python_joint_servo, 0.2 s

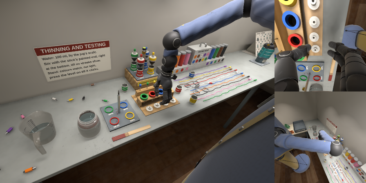R joints 96 48 -119 125 -68 -11 -4, 578 -261 119, 1 0 -100, -98 20 -1, 54, tips 0 -41 176, 15 35 178, -15 36 178. Torso joints 838. Base. Camera 162 271 695, 60 -49 -63, -58 -81 7
arm.servo_j([1.678, 0.840, -2.077, 2.184, -1.181, -0.199, -0.078])
arm.gripper.move(0.054)
arm.move_thumb(0.000, -0.041, 0.176)
arm.move_index(0.015, 0.035, 0.178)
arm.move_middle(-0.015, 0.036, 0.178)
torso.move(0.838)
base.move(0.000, 0.000, 0.000)

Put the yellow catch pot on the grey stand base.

arm.servo_j([1.679, 0.837, -2.077, 2.187, -1.184, -0.200, -0.071])
arm.move_thumb(0.000, -0.039, 0.176)
arm.move_index(0.015, 0.038, 0.178)
arm.move_middle(-0.015, 0.037, 0.178)
base.move(0.007, -0.014, -0.002)
